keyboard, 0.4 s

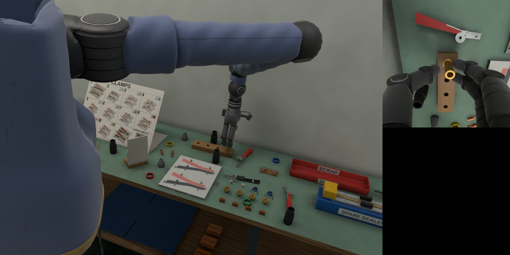R 223 791 1279, -2 100 -5, -37 -6 -93, 24, tips 0 -24 177, 15 23 178, -15 22 178. Base. Camera 863, 3 49 87, 100 -6 0

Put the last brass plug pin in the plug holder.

> x5 thumb 0 5 0 index 0 -4 0 middle 0 -5 0
